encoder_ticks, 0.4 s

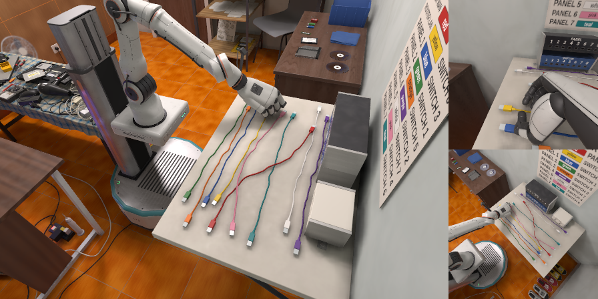R joints 4 2 118 42 28 -28, 648 86 6, 11 50 -86, 98 -21 0, 7, tips 24 46 154, 25 87 156, 9 61 105, -14 57 94, -30 56 85. Torso joints 309. Base. Camera 835 -800 698, -29 62 -73, 93 37 -5
2095,2070,3391,2530,2372,1729,7,24,46,154,25,87,156,9,61,105,-14,57,94,-30,56,85,309,0,0,2048

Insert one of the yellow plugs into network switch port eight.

2046,2071,3394,2506,2330,1805,7,24,45,154,25,88,156,9,62,105,-14,57,94,-30,55,85,309,0,0,2048
